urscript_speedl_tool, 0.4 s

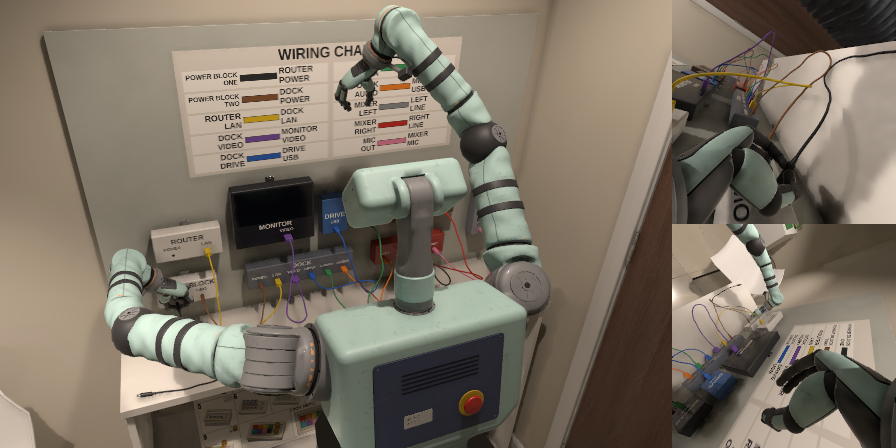R 52 301 1118, 13 84 52, -98 19 -6, 31, tips 13 17 105, 17 61 105, 4 61 105. L -412 832 1045, -9 96 26, -94 0 -33, 0, tips 16 -29 91, 16 -46 91, 6 -38 52. Base. Camera 921, 0 48 88, 100 -1 0

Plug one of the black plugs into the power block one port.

speedl(in_tool([0.000, 0.000, 0.000, 0.00, 0.00, 0.00]), a=5) # right
rq_move(158) # right
set_thumb([0.000, 0.000, 0.000]) # right
set_index([0.000, 0.000, 0.000]) # right
set_middle([0.000, 0.000, 0.000]) # right
speedl(in_tool([-0.006, 0.004, 0.000, 0.00, 0.00, 0.00]), a=5) # left
rq_move(255) # left
set_thumb([0.000, 0.000, 0.000]) # left
set_index([0.000, 0.000, 0.000]) # left
set_middle([0.000, 0.000, 0.000]) # left
set_base([0.000, 0.000, 0.000])
